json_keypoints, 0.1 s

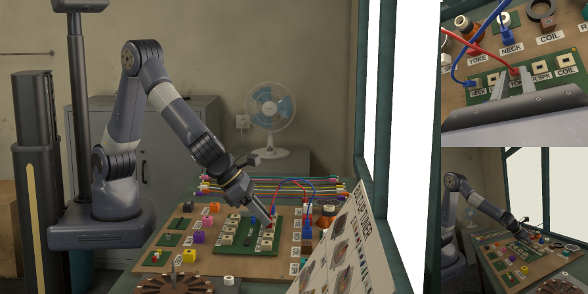R 486 -367 837, 63 -12 -77, -19 -98 0, 25. Base. Camera 334 -1702 1317, 3 98 -22, 100 -4 -2
{"arm": {"points": [410.4, -352.3, 928.5, 490.5, -344.7, 836.7, 482.1, -388.6, 836.6]}, "base": [0.0, 0.0, 0.000]}

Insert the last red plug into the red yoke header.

{"arm": {"points": [409.3, -352.8, 929.1, 489.9, -342.5, 837.3, 480.6, -391.4, 837.1]}, "base": [0.0, 0.1, 0.000]}
